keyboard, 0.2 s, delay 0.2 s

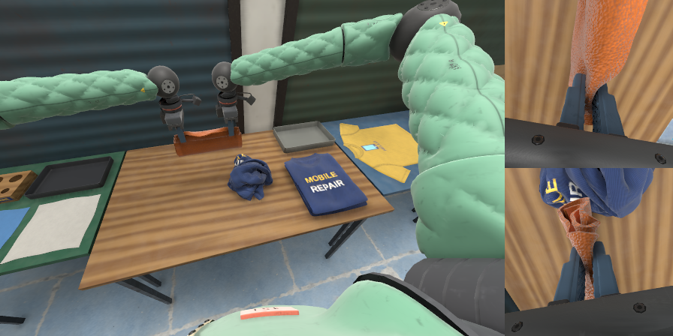R -86 425 612, 0 100 0, 25 0 -97, 10. L -268 423 564, 0 100 0, 25 0 -97, 9. Base. Head -14 46. Camera 1506, 0 72 69, 100 0 0

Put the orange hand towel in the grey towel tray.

R> x4 L> x9 B 9 -58 -0.1
